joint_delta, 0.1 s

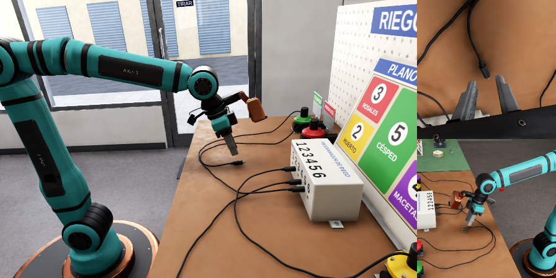R joints 2 -12 118 0 55 0, 595 -18 58, 34 -1 -94, 3 100 0, 30. Camera 531 -771 425, -1 92 -40, 100 -2 -8

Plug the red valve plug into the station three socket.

R512514516528472421500
